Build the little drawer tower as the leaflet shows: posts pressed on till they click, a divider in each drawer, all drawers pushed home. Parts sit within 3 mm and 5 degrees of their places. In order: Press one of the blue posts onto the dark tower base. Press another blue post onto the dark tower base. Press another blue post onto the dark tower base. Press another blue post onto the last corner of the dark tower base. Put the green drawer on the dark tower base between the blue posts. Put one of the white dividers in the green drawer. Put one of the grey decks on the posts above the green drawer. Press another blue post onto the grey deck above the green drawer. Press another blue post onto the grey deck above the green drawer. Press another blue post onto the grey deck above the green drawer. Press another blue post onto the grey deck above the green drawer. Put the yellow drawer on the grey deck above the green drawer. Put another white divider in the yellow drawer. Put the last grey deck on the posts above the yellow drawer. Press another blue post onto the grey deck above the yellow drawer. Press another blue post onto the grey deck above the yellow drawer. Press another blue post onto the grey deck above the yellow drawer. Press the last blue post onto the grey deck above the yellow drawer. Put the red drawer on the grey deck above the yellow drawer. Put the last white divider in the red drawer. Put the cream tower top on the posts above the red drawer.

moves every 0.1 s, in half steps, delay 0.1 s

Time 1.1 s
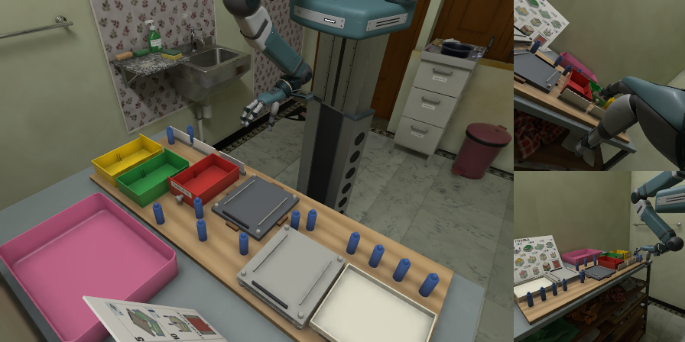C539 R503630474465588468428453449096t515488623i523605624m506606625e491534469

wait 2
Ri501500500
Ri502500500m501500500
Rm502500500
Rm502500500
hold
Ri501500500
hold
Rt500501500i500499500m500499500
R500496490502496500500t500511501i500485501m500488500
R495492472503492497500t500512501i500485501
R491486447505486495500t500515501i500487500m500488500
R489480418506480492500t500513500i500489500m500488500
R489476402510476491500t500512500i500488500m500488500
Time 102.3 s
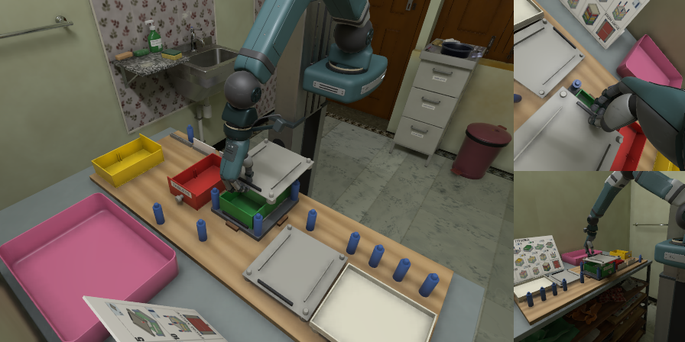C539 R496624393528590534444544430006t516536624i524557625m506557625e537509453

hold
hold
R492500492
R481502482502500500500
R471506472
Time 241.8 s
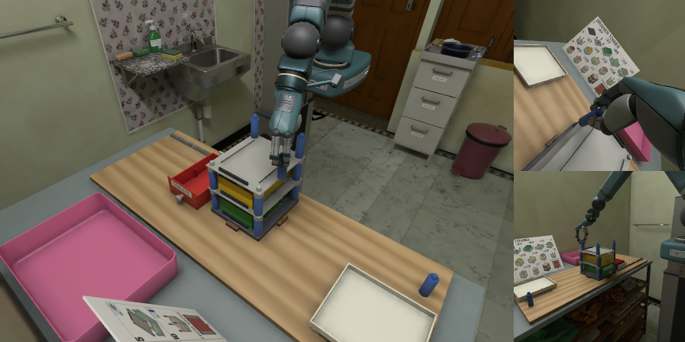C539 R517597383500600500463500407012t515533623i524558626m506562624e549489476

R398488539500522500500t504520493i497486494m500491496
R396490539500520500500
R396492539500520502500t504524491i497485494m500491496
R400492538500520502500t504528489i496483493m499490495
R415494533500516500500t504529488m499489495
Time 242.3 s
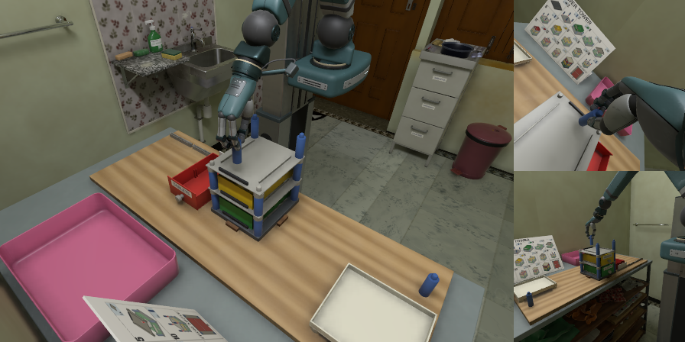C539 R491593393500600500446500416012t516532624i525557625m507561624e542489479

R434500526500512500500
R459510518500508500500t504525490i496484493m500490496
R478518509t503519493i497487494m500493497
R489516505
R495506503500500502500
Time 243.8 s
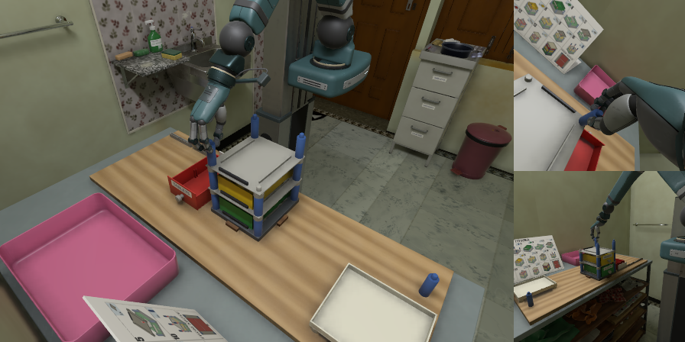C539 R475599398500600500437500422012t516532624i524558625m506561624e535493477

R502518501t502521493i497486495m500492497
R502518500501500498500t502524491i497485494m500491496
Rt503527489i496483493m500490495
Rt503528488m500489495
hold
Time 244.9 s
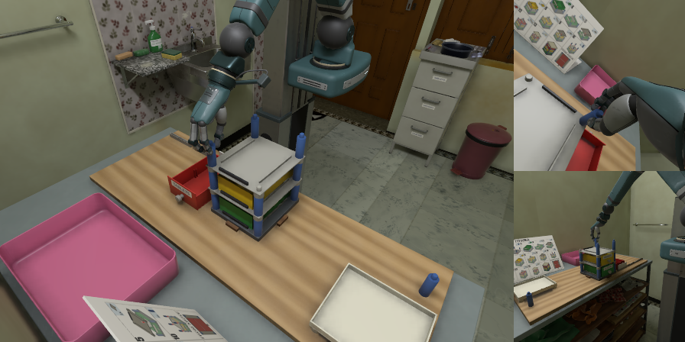C539 R476600398500600500437500422016t515530624i524560626m506563624e535493477

R502466500i500511499m500510501
R509460494500498500500t500496501i500507500m500505501
R520466489500496500500m500500501
R535484481500492500500
R551506473500488500500i500499500
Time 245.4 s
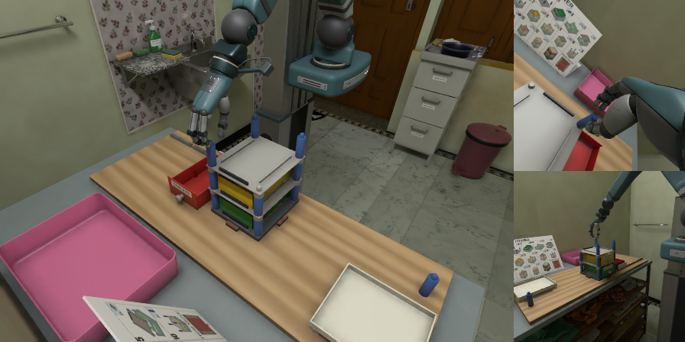C539 R477594398500600500438500422034t515523624i524572625m506573625e538491480

R569522463500484500500
R585530453500482500500
R595532449500480500500
R597532450500480500500
R597532450500480500500
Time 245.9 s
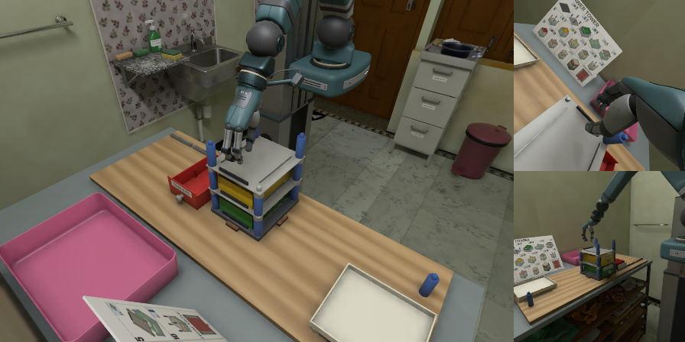C539 R497598387500600500451500413033t515522625i524571625m506571625e542492475

R599534448500480500500
R598532446500480500500
R599532448500480500500
R597532450498480500500
R599532450498480500500
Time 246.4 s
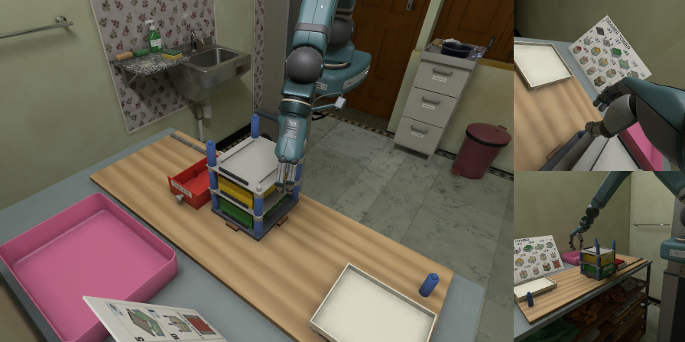C539 R522607374500600501469501405033t515522625i524571625m506571625e548496465

R599532450500482498500
R599532450500482498500
R597532450500482500500
R597532450498482500500
R597532450498482500500
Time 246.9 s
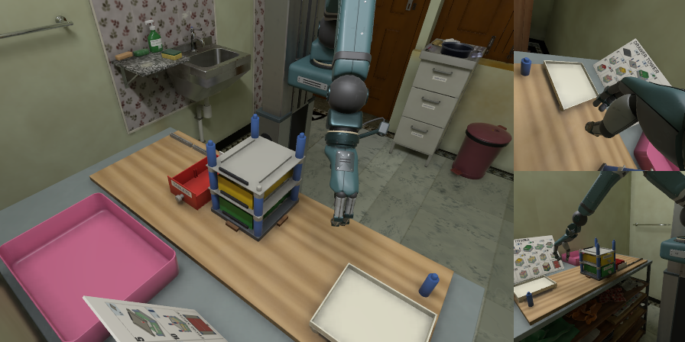C539 R545615361500600500485500401033t515522625i524571625m506571625e556504454

R597532450500482500500
R597532450500484500500
R597532450498484499500
R596532452498486499500
R590530456498486499500
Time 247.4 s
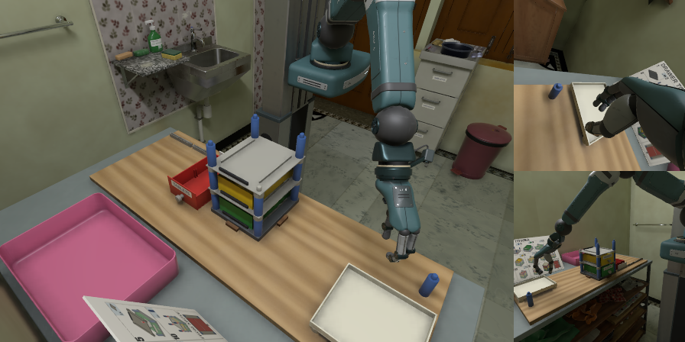C539 R573625346500600501503501400033t515523625i524571625m506571625e567517443

R572524464498488500500
R548514476
R524506488500498498500
hold
hold
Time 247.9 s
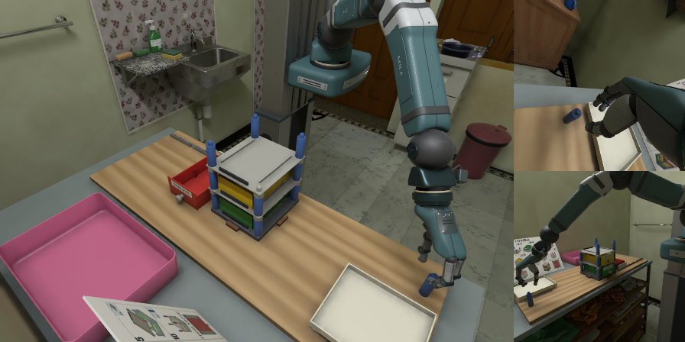C539 R589630338500600500512500401033t515523625i524571625m506571625e574527438

hold
hold
R509510502500498500500
R520520506500496500500
R526532506498494500500
R527540508498494500500t500501500
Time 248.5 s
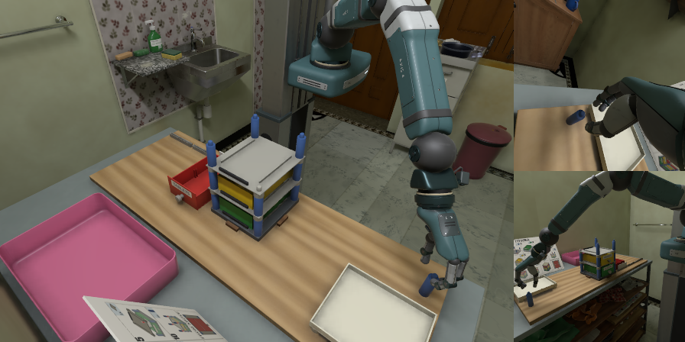C539 R592632338500600500513500401033t515523625i524571625m506571625e575528437

R517538504500496500500t501509498i500496499m500496499
R507532502t500503500i500497500m500497500
R502518501t501511497i499495499m500495498
Rt500498500i500501500m500501500
R500500500t499497501i500500501m500500501
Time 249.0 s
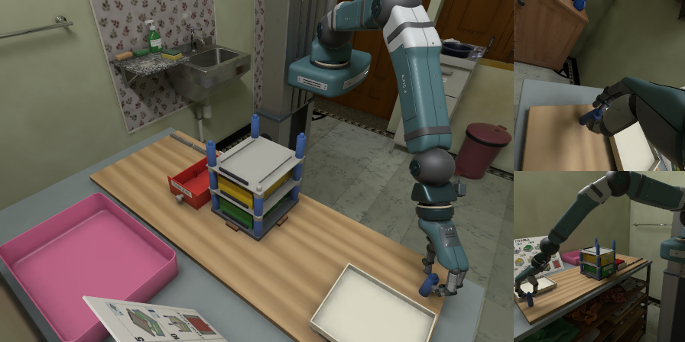C539 R595641340500600500516500401024t516528624i523567625m506568625e577533435

Rt499499502i501498501m500498502
Rm500496501
Rt500505500i500494500m500495500
Rt500506500i500494500m500494500
Rt500506500i500494500m500494500
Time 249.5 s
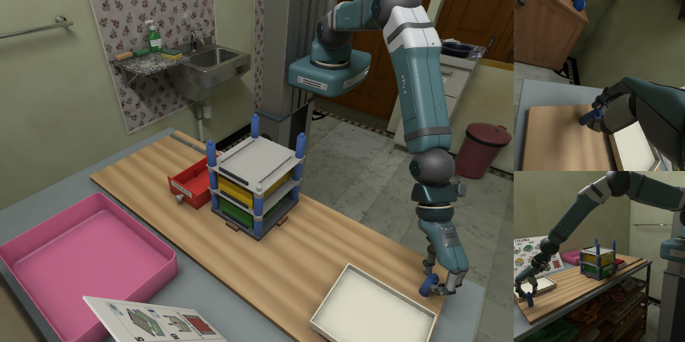C539 R595641340500600500516500401019t515530625i524564626m506564626e577533435

Rt500500499m500499500
R500500500t501513496i499494498m500494497
Rt503525490i498489495m500489494
Rt503530488i497488494m499487493
Rt502523491i498490496m499489495
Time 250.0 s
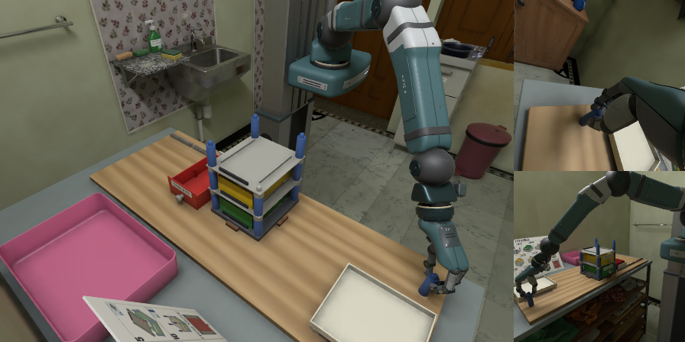C539 R595641339500600500516500401014t515532624i524560625m506561626e577533435

Rt502522492
hold
hold
R496482501
R489466505500502500500
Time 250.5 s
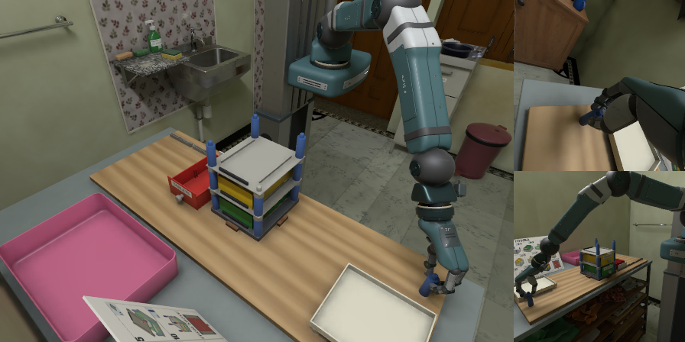C539 R595641339500600500516500401013t515533624i524560625m505562625e577533435

R472458513500504500500
R453458519500508500500
R432458526500510500500
R415458533502512500500
R410456536502514500500t503523491i497489496m500488495
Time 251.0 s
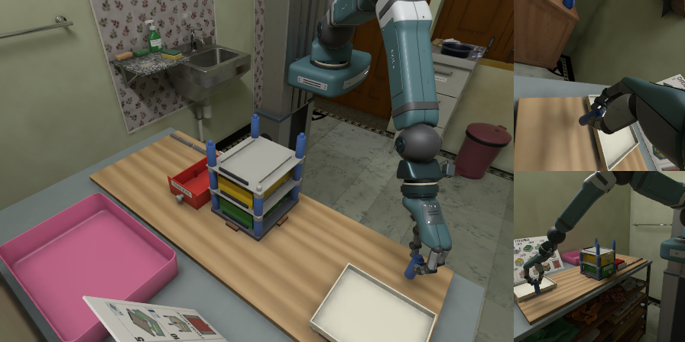C539 R583630344500600499509499400013t515533624i524560625m505562625e572522440

R410456536502516500500t503526490i497487496m500487494
R407456534500516500500t504529488i497486495m500485493
R406456535500516500500t504531486i497485494
R406456537502516501500
R406458537502516501500
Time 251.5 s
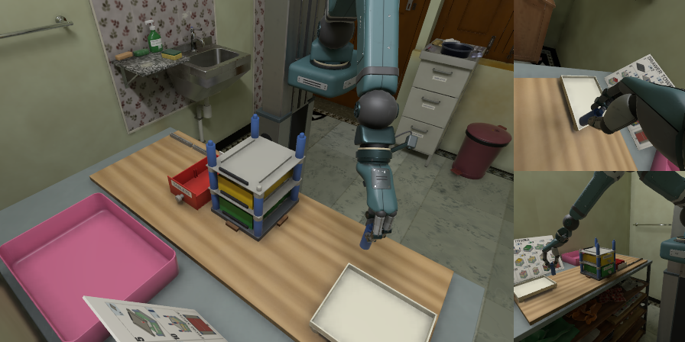C539 R559617354500600499494499400012t515533624i524560625m506562625e562509449

R406458535502518500500
R406456535500518500500
R406456535500518502500
R406456537502518501500
R406456537502518500500
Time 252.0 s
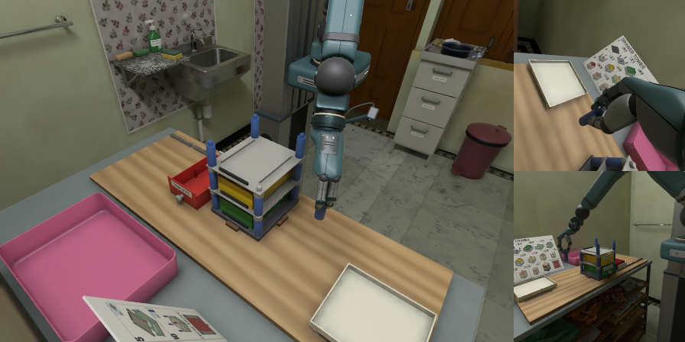C539 R534606364500600499478499403012t515533624i523560625m506562625e553499460

R408458536500518500500
R408458536500518500500
R410458536502516501500
R426468528500514502500
R445484521500510500500
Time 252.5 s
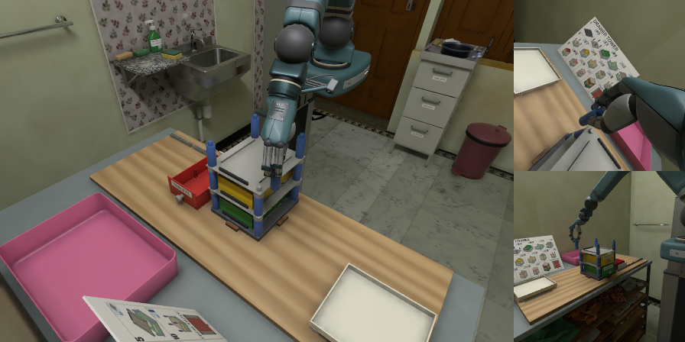C539 R511594373500600500462500408012t515533624i523560625m506562625e547494469

R466502514500506500500t503527489i498486495m499486493
R481514507t502521492i499489496m500489495
R490514502500502500500
R496506501
hold
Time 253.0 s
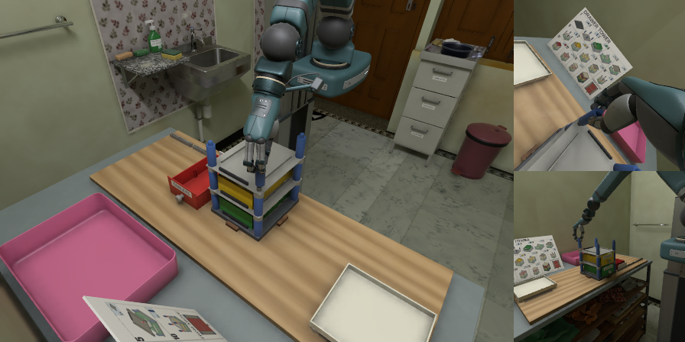C539 R504595375500600500458500409013t515533624i525560625m507562625e544494470

hold
hold
R499504502
R499510504
R500516502
R500520502
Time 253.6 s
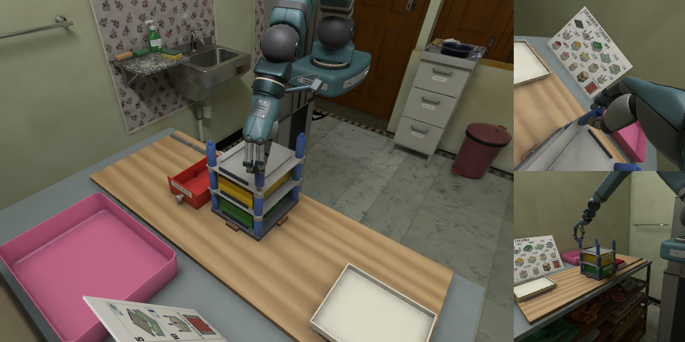C539 R504596376500600500458500409013t515533624i525560625m507562625e544494470

R500520502
R501518504
R503518503
R502520501502498500500t503523491i497489496m499487494
R500520502t504526490i497488496m499486494
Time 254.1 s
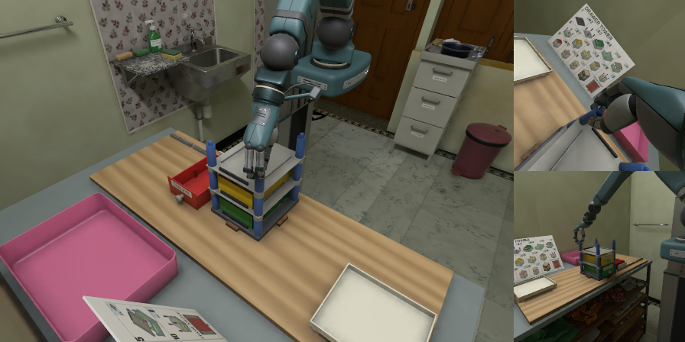C539 R504600376500600499458499409012t515533624i525560625m507562625e543495468

Rt504529488i496486495m499485493
Rt505530487i496485494m498484493
Rt504530487i497485494m498485493
R500516502t503523491i498489496m499488495
R500508502t501508498i500496499m501496499
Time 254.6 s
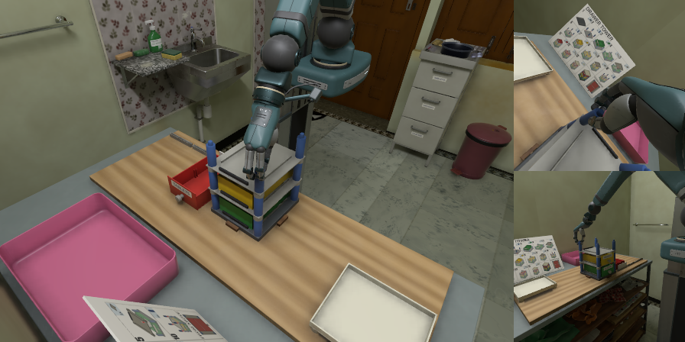C539 R504601376499600499458499409012t515534624i524560625m505562625e543496468

R501500504t501499500i500502500m502501500
R500500502t501497500i500503500m501503500
R500498502t500495500i500505500m501505500
R500484502t500491500i500509500m500508500
R498468500t500493500i499509500m500508500
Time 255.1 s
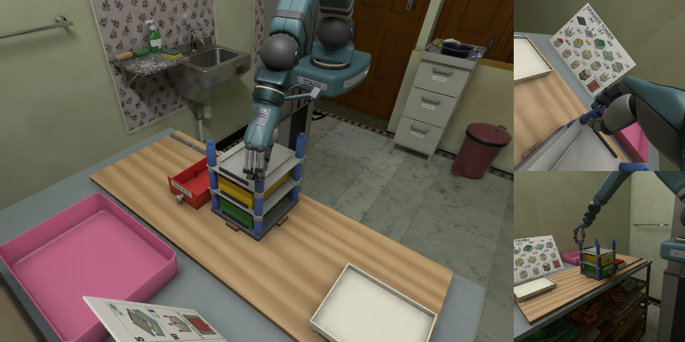C539 R504600376500600500458500409019t515530624i525564625m507566625e543495469

R494456501502502500500i499504500m499503500
R489456505505502497500t500506500i499495500m499495500
R476472510511504495500t500505500i500495500m500495500
R464490513517508492500i500495500m500495500
R450500516522510489500t500500501i500499500
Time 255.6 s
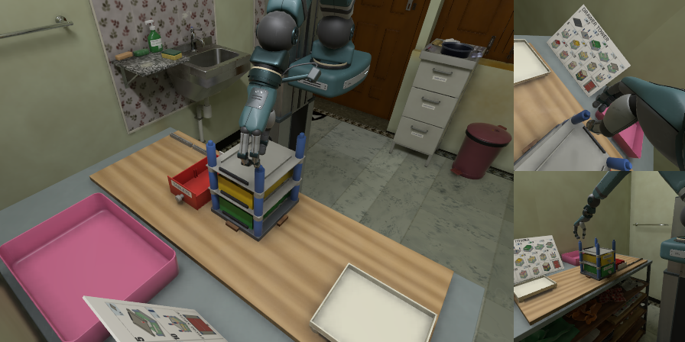C539 R503591377501600503457503410027t515526624i524568625m506569625e544493472

R441506520527510485500t501506499i500497499m500497499
R436508524529512485500t500502500i500498500m500497500
R434508524527512483500t501510497i499495499m500495498
R434508524527512483500t499499501i500499501m500499501
R436508524526512481500t500508498i500497499m500497499
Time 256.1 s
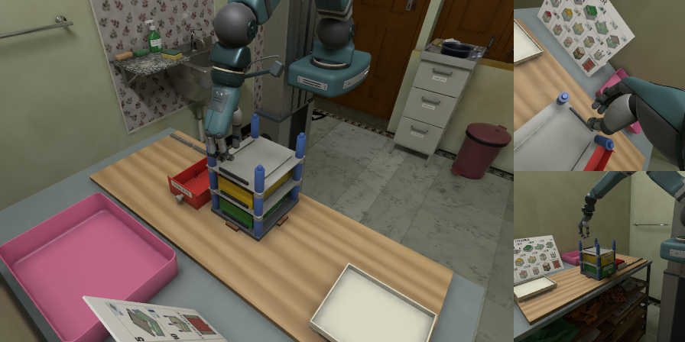C539 R487592384517595527450532420015t516532624i523563625m506563625e534502465

R436508524526512481500t500496501i501501500m500501501
R438510523524510482500i500501500
R451508520519508485500t500494501
R468504514514506488500
R485502508
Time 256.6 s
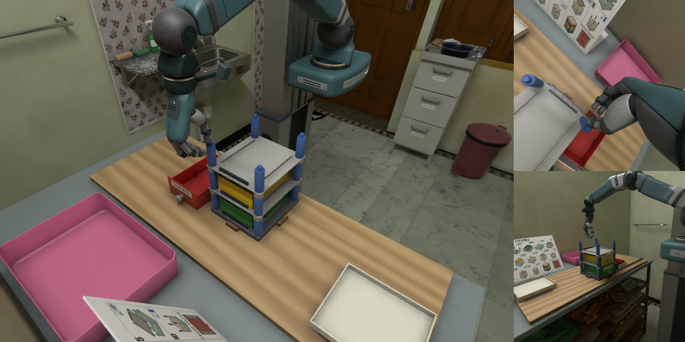C539 R471594391535582545450557435016t516532624i524563625m506563625e519519457

hold
hold
hold
hold
B496500500
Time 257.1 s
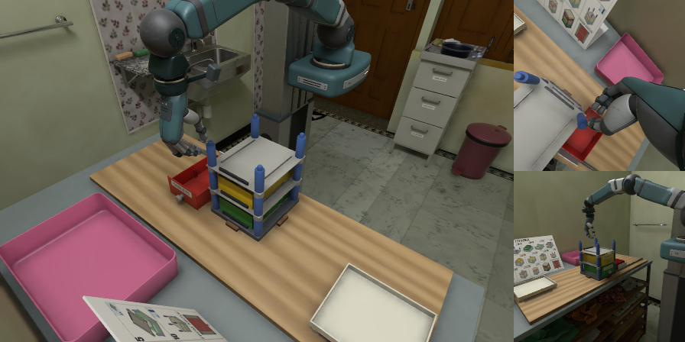C539 R470594392537580547450560437017t515530624i523563625m506563625e517523456

B484500500
B468500500
B457500500
B454500500
B459500500
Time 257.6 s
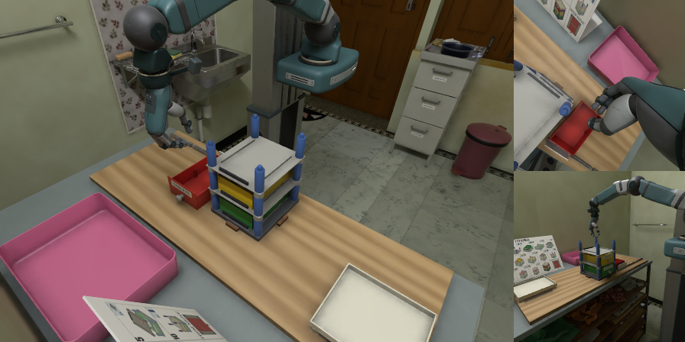C539 R458594401537580547451560437017t515530624i523563625m506563625e508523463

B472500500
hold
hold
hold
hold
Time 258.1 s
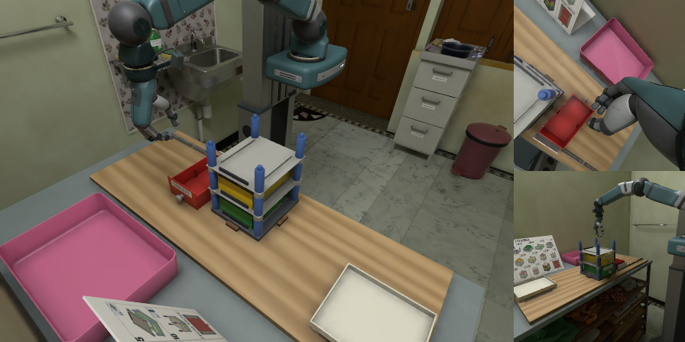C539 R451594406537580547450560437017t515530624i523563625m506563625e498523471

hold
hold
hold
hold
hold
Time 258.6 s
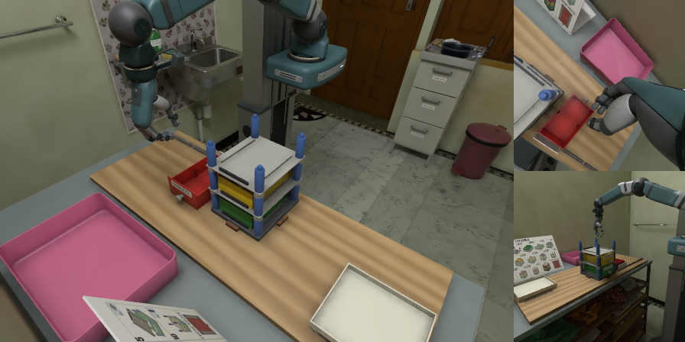C539 R451594406537580547450560437017t515530624i523563625m506563625e498523471

R500512500
R500530500
R500554500
R498574500
R498586500
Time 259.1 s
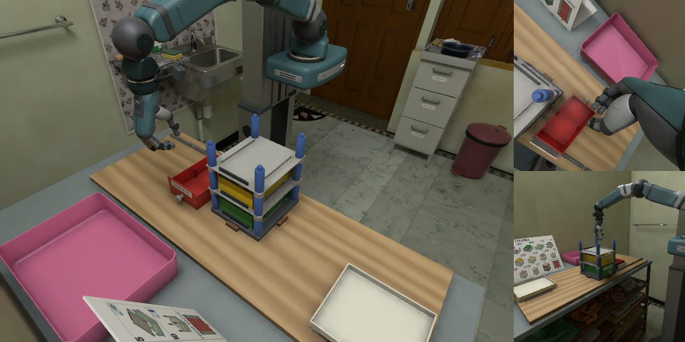C539 R451603407537580547451560437017t515530624i523563625m506563625e498525470

R498590500
R500588502
R500582502
R498562500
R498540500
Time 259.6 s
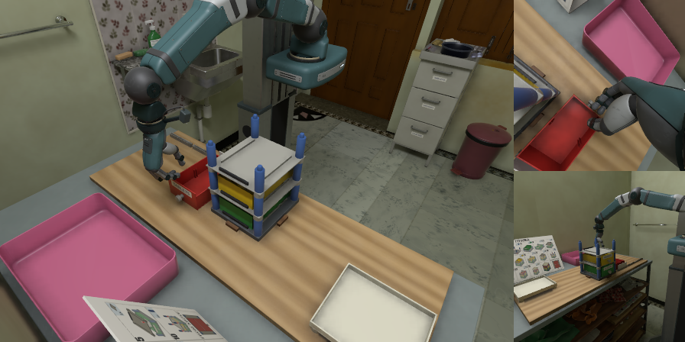C539 R451626407538580548451561438017t515530624i523563625m506563625e495534467

R500518500
hold
hold
R500498500500502500500
hold
hold
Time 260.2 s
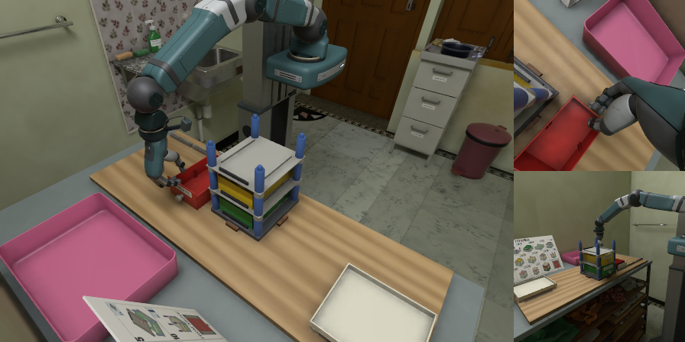C539 R450629407538580547450560438017t515530624i523563625m506563625e494537466

R500512500
R498524500
R498536500
R499544502
R500540502
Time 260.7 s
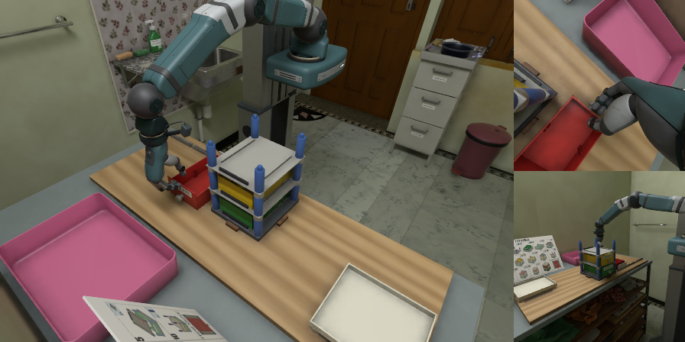C539 R450633407538580547450560438017t515530624i523563625m506563625e494540466

R500530500
R500514500
hold
hold
Rt500504500i500496500m500495500
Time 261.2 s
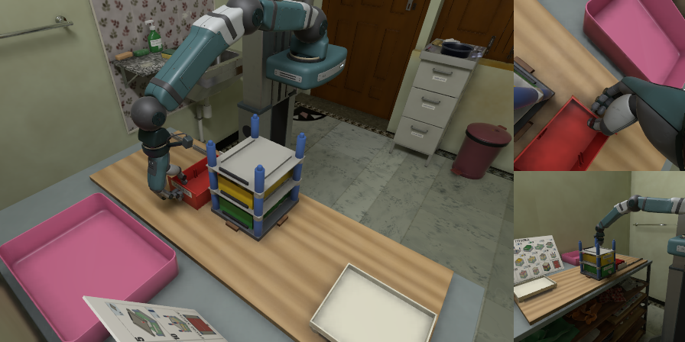C539 R450641407538580547450560438017t515530624i523563625m506563625e493544465

hold
Ri500496500m500495500
Rt500503500i500496500m500495500
Rt500503500i500496500m500495500
Rt500503500i500495500m500495500
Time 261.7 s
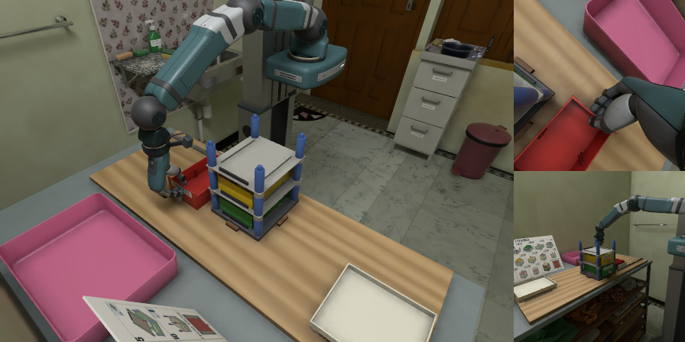C539 R450640407538580547450560438008t516534624i524557625m506557626e493544465

Rt500499500i500495500m500500499
Ri500495500m500501499
Rt500505499i500499500m500497499
Rt500510498i499499499m500495499
Rt500511497i499499498m500494498
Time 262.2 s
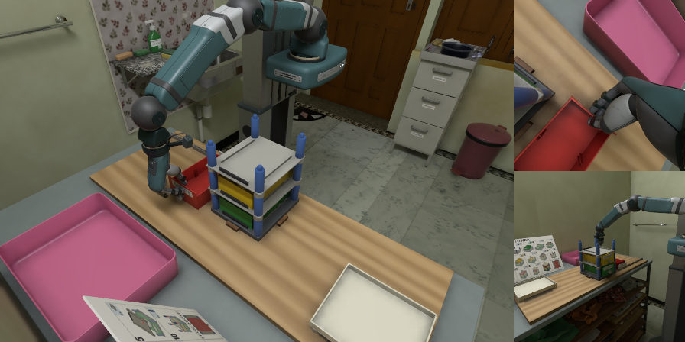C539 R450640407538580547450560438006t516533625i524553626m507555625e493544465

Ri499497498
hold
Ri500498500m499494498
hold
R502498500
R502482500
R500460500
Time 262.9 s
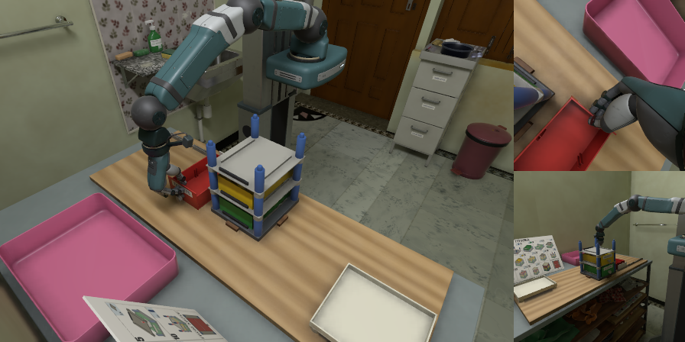C539 R450640407538580547450560438004t515534624i523553625m507554626e493543465

R500428500
R500402500
R502390501500498500500
R507392502502492500500
R513394501502486500500
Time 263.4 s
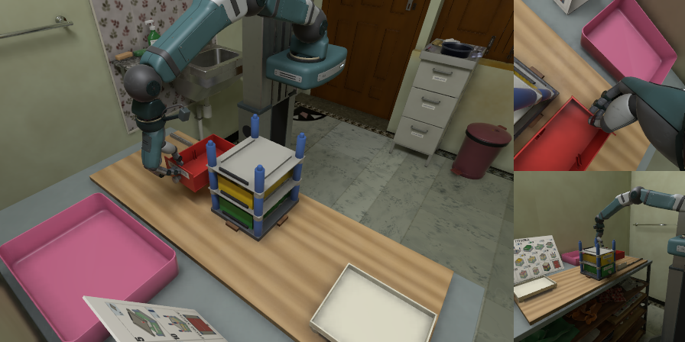C539 R450623407537580546450560437004t515534624i524553625m506554626e496531468

R517396502502482500500
R517398504502480500500
R517400504502480500500
R517416502502482500500
R517436502502482500500
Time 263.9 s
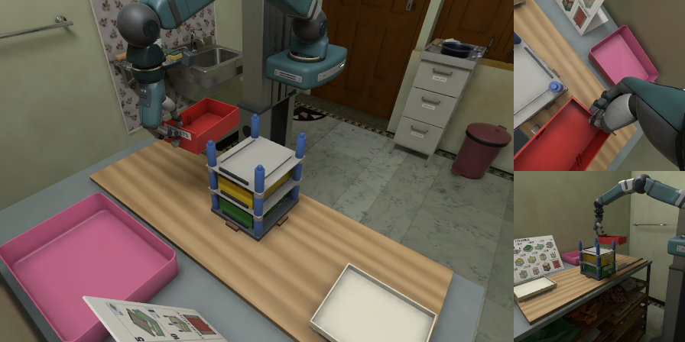C539 R454592408529580552461559430004t515534624i524553625m506554626e501519472

R520460506502478500500
R526478506502472500500
R530490507502466500500
R532494507500464500500
R532496507500464500500
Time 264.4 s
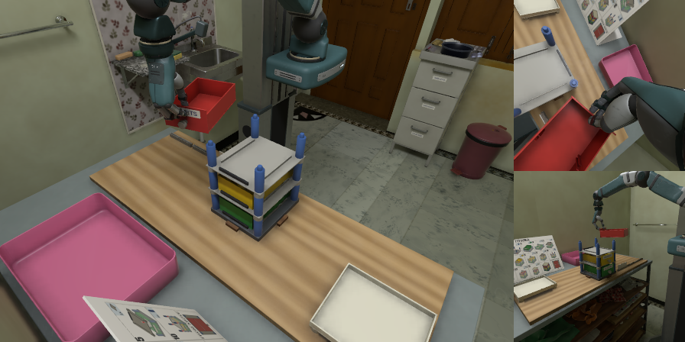C539 R460582409516580558479560423004t515535624i524553625m506554626e506512474

R533494509500464500500
R533494509502464500500
R533496509502464500500
R533496509500464500500i500499499m499494497
R533494509500464500500
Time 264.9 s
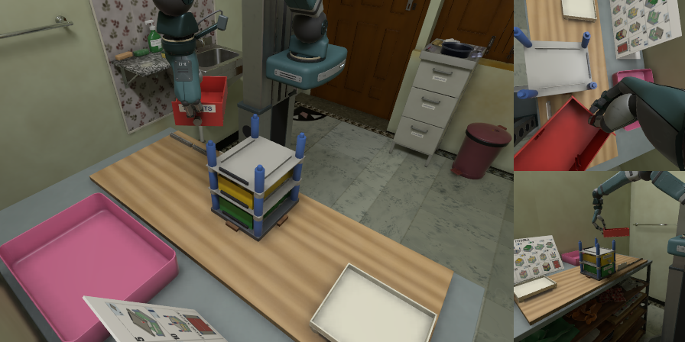C539 R468581412495580559506559420004t515535624i524553625m506554626e512505477

R531494511500466500500
R531494509500466500500
R533494509502464500500
R533496511502464500500
R531496511500464500500
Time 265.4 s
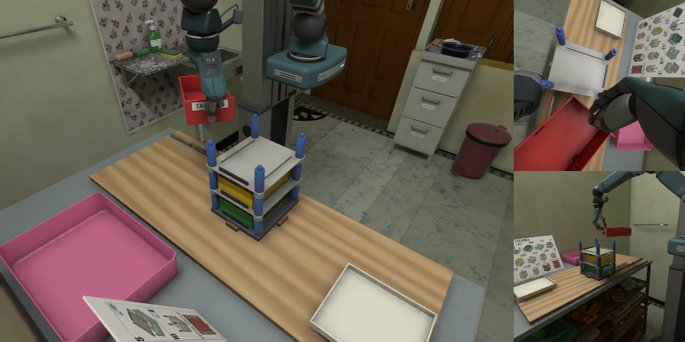C539 R476580414475580554532559426004t515535624i524554625m506554626e519499481

R531494511500464500500
R531494509500464500500
R531496509500464500500
R531496511502466500500
R531494511502466500500
